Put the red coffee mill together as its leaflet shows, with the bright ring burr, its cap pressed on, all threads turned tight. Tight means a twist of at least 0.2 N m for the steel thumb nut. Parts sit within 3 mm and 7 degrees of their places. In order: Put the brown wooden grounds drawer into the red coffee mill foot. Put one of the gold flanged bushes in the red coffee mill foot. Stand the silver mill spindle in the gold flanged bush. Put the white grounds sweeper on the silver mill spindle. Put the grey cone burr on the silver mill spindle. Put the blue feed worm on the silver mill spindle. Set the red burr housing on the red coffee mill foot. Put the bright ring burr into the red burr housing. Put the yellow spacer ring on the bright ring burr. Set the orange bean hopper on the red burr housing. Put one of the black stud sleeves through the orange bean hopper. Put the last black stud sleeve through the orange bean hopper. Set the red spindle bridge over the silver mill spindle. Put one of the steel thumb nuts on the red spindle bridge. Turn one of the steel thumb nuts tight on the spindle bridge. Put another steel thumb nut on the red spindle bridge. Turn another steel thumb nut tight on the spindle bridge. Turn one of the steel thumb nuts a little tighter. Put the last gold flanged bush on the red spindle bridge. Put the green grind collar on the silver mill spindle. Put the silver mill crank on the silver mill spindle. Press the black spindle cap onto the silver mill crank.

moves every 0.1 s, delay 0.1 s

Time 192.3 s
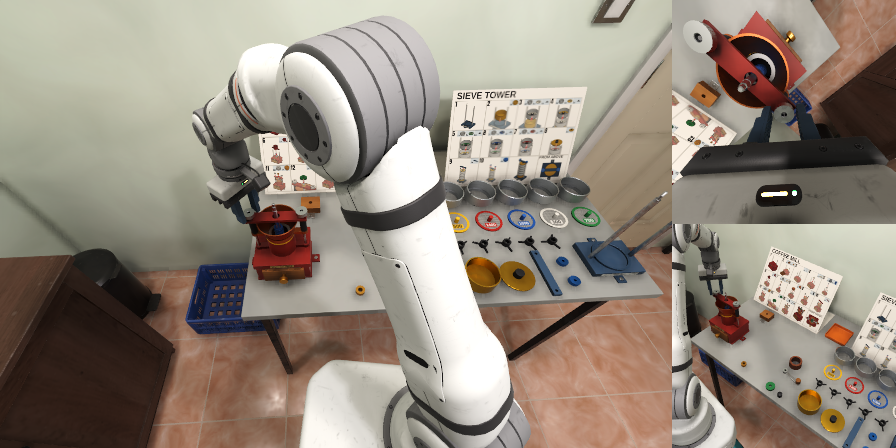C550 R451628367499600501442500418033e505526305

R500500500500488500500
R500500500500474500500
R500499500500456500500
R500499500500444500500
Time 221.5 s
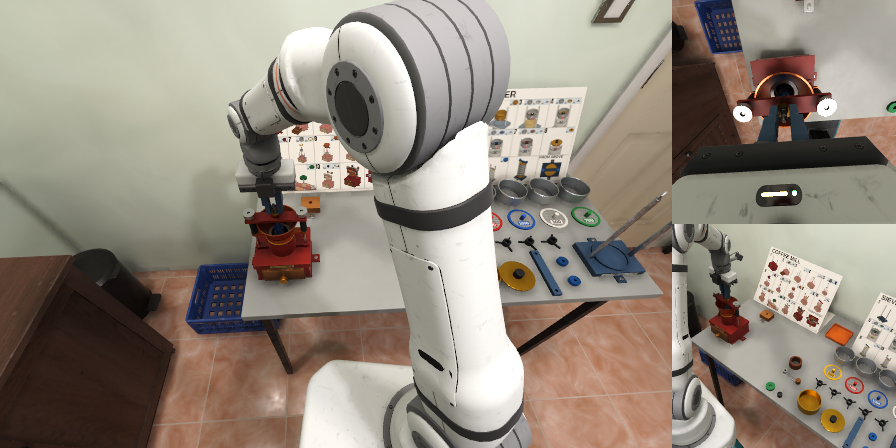C550 R466625368499600501600501507014e513521302

hold
R500502500
R500506500
R500509499
R500512499
R500515500
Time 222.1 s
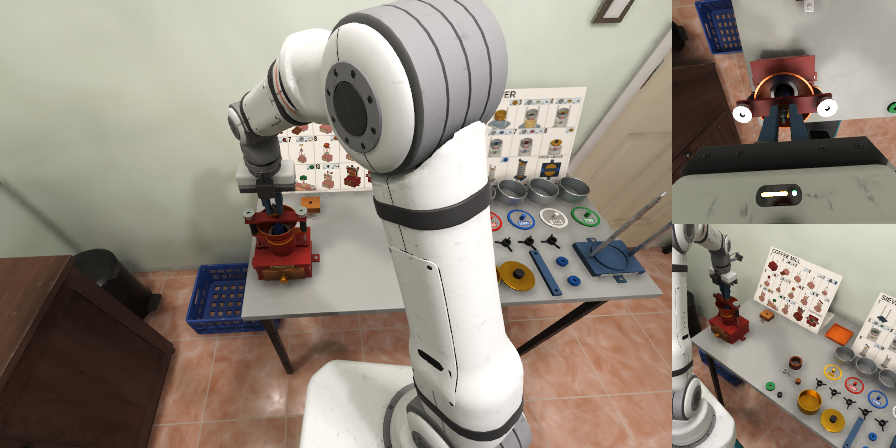C550 R466626368499600502600501507014e513521303

R500516500
R500516500
hold
hold
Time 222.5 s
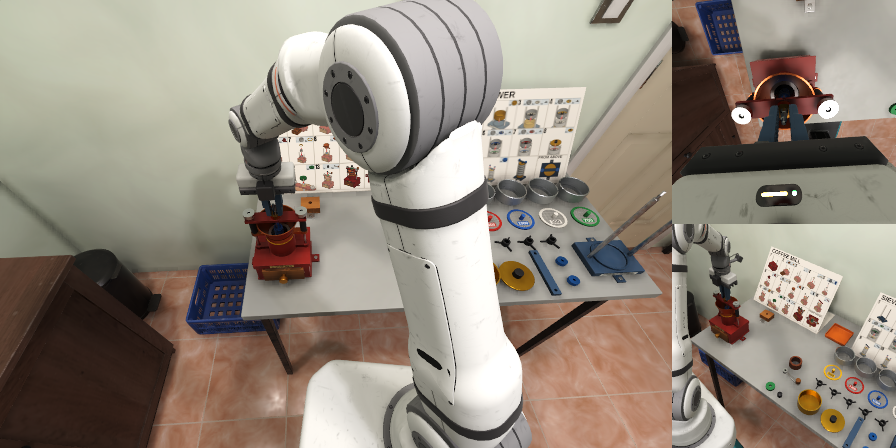C550 R465627368499600502600501507014e512522304

R500507500
R500496500
R500478500499500500500
R501461499
R506459498
